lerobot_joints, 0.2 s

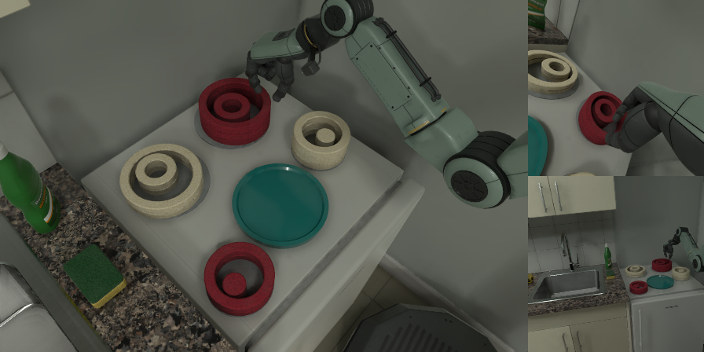R joints 12 25 91 12 -78 -17, 730 -77 996, 4 0 -100, 99 11 4, 14, tips 19 33 149, 21 79 150, 8 52 90, -14 48 80. Torso joints 740. Base. Camera 358 485 1614, 32 -49 -81, -81 -59 3
{"j1.pos": 11.9, "j2.pos": 25.4, "j3.pos": 90.8, "j4.pos": 11.6, "j5.pos": -78.3, "j6.pos": -16.6, "grip.pos": 12, "thumb_x.pos": 18.8, "thumb_y.pos": 32.9, "thumb_z.pos": 148.9, "index_x.pos": 20.6, "index_y.pos": 78.6, "index_z.pos": 150.1, "middle_x.pos": 8.0, "middle_y.pos": 52.5, "middle_z.pos": 89.9, "ring_x.pos": -13.7, "ring_y.pos": 48.4, "ring_z.pos": 80.0, "t1.pos": 739.8, "forward.pos": 0.0, "left.pos": 0.0, "turn_left.pos": 0.0}

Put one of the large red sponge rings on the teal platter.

{"j1.pos": 12.0, "j2.pos": 24.7, "j3.pos": 86.3, "j4.pos": 12.4, "j5.pos": -72.9, "j6.pos": -18.0, "grip.pos": 12, "thumb_x.pos": 19.0, "thumb_y.pos": 32.8, "thumb_z.pos": 149.0, "index_x.pos": 20.1, "index_y.pos": 78.6, "index_z.pos": 150.2, "middle_x.pos": 7.9, "middle_y.pos": 52.0, "middle_z.pos": 90.1, "ring_x.pos": -13.7, "ring_y.pos": 48.3, "ring_z.pos": 80.1, "t1.pos": 739.8, "forward.pos": 0.0, "left.pos": 0.0, "turn_left.pos": 0.0}
